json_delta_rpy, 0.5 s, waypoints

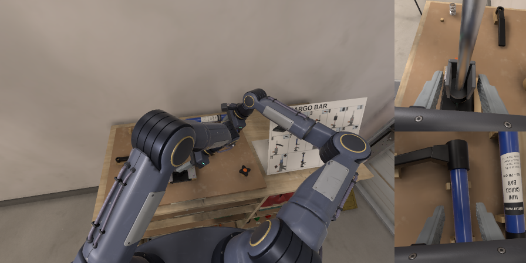R 576 -237 99, 22 36 -91, 97 0 24, 42. L 407 -6 125, 0 77 -64, 100 -1 0, 47. Base. Camera 50 -15 724, 64 -11 -76, -17 -99 0

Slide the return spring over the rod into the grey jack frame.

{"right": {"position": {"x": -0.1, "y": -0.1, "z": 0.0}}, "left": {"position": {"x": -61.7, "y": -30.9, "z": 37.5}, "rotation": {"roll": -0.1, "pitch": 0.0, "yaw": -0.1}, "grip": 0.32}, "base": {"forward": 0.2, "left": 0.0, "turn_left": 0.0}}
